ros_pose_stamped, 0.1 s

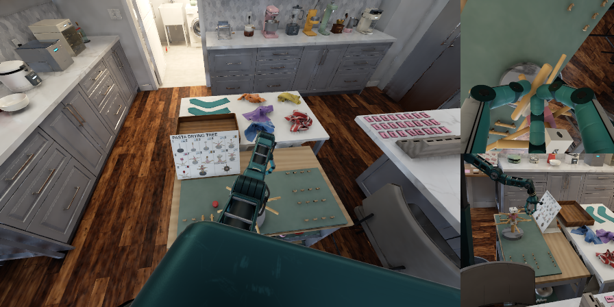R 2 -574 265, -28 18 -94, -44 85 29, 6, tips 0 -18 151, 7 4 148, -7 4 148. Base. Head -75 50. Camera 51 -75 975, 16 -62 -77, -97 -25 0
pose: {position: {x: 0.0020, y: -0.5738, z: 0.2653}, orientation: {x: 0.243, y: -0.955, z: -0.124, w: 0.115}}
gripper: {position: 0.0057}
thumb: {thumb_x: 0.0000, thumb_y: -0.0181, thumb_z: 0.1514}
index: {index_x: 0.0068, index_y: 0.0039, index_z: 0.1477}
middle: {middle_x: -0.0065, middle_y: 0.0038, middle_z: 0.1480}
base: {forward: 0.0000, left: 0.0000, turn_left: 0.000}
head: {pan: -1.314, tilt: 0.872}

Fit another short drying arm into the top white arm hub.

pose: {position: {x: -0.0262, y: -0.5288, z: 0.2666}, orientation: {x: 0.259, y: -0.939, z: -0.200, w: 0.104}}
gripper: {position: 0.0000}
thumb: {thumb_x: 0.0000, thumb_y: -0.0030, thumb_z: 0.1441}
index: {index_x: -0.0034, index_y: -0.0019, index_z: 0.1410}
middle: {middle_x: 0.0037, middle_y: -0.0018, middle_z: 0.1416}
